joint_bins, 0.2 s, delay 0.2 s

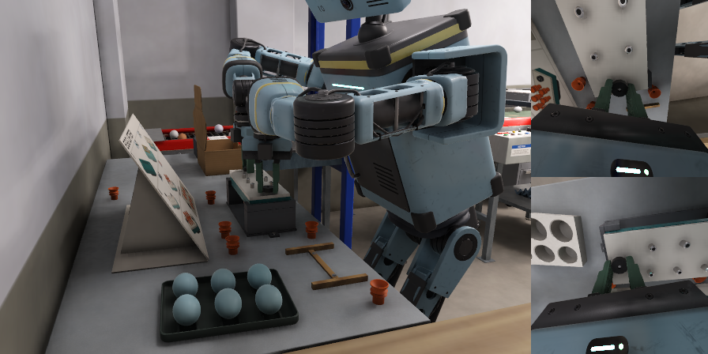R joints 132 40 -116 128 -84 71 78, 369 -157 109, 0 0 -100, -11 99 0, 25. L joints 105 23 -86 118 86 -94 -20, 371 47 109, 0 0 -100, -91 41 0, 25. Torso joints 452. Base. Camera 643 988 404, -26 -93 -27, -96 28 -2

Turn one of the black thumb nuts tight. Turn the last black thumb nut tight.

133 125 125 129 130 126 213 0 130 128 127 128 130 128 45 0 127 128 128 128
